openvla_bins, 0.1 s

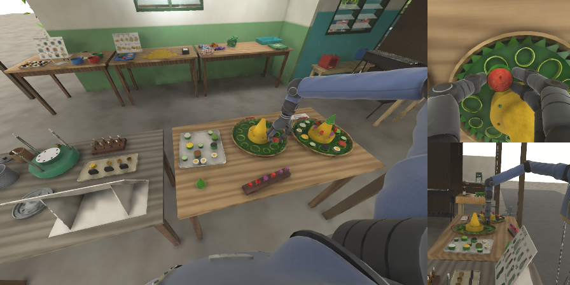R 416 -21 972, 0 70 71, -99 10 -9, 42, tips 0 -32 176, 15 32 178, -15 33 178. Base. Camera 1546, 0 -69 -72

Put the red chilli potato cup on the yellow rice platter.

129 130 130 128 128 128 46 128 128 128 128 128 128 128 128 128 128 128 128
